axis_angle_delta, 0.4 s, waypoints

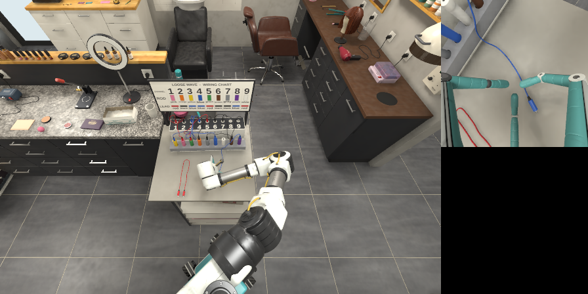R 440 -382 920, 19 -38 -91, -78 50 -38, 24, tips 0 -19 167, 16 9 167, -16 9 167. Base. Head -42 57. Camera 26 -56 2044, 40 -35 -85, -66 -75 0

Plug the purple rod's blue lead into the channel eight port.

position: -2.4 4.1 -5.0; rotation: 0.90 0.44 -0.01 23.5; gripper: 2.4; thumb: 0.0 0.2 0.0; index: -0.1 -0.1 0.0; middle: 0.1 -0.1 0.0
base: 0.0 0.0 0.0
head: 0.1 0.0
